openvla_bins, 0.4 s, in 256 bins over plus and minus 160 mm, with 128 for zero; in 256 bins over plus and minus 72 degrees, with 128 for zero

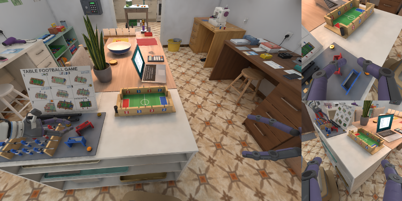R 306 101 364, -73 -4 68, 56 -61 56, 126, tips 0 -74 146, 0 74 147. L -380 115 550, 55 8 83, 69 51 -51, 22, tips 0 20 146, 0 -19 147. Base. Head 7 45. Camera 650, 0 -71 -71

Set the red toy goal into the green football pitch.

128 128 128 128 128 128 255 128 128 128 128 128 128 128 127 138 128 128 128 46 128 128 128 128 128 128 128 128 128 128 128
